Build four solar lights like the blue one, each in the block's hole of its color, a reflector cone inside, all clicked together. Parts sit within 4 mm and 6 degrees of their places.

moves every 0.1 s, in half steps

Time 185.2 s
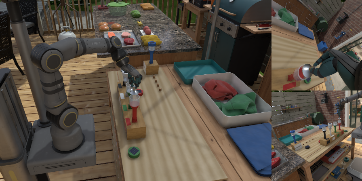C533 R496641474501600500582500443001t513530604i513550605m506537553e420584429

hold
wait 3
R504500499
hold
hold
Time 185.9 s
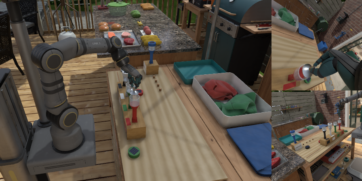C533 R496641474500600500582500443001t513530604i513550605m506537553e420584429

hold
R506506497505500507500
R509514494511500516500
R511518492516500521500
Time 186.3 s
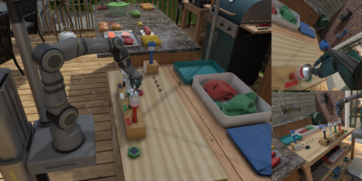C533 R497642474496600503582505443001t513530604i513550605m506537553e421584430

R511518492517500523500
R511520492516500521500
R511520492512500518500
R509516494505500507500
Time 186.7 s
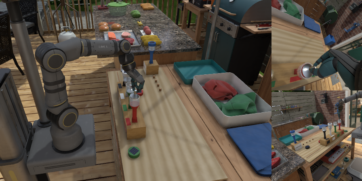C533 R498646473482598512580522444001t513530604i513550605m506537553e423584431

R506512497499500496500
R496512501489500484500
R489514506483500477500
R489526508483500477500
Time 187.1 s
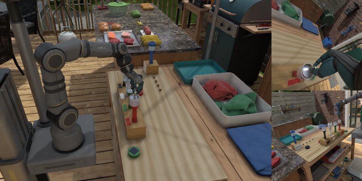C533 R498648473490599507581513443001t513530604i513550605m506537553e422584431

R493536505489500484500
R496540503494500491500
R500532500
R500524500
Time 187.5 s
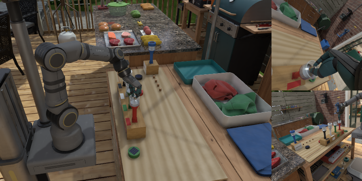C533 R497655473497600502582503443001t513530604i513550605m506537553e423584432

R502516500
hold
R502504498
hold
hold
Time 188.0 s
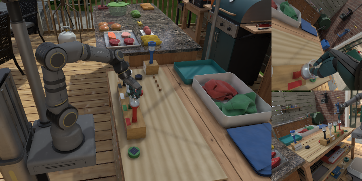C533 R497657473498600502582503443001t513530604i513550605m506537553e423584432

hold
R502498500t500505498i501496499
R502494500t500501500i500499500
R500490500t500499500i500501500
R500480498t500498500i500502500
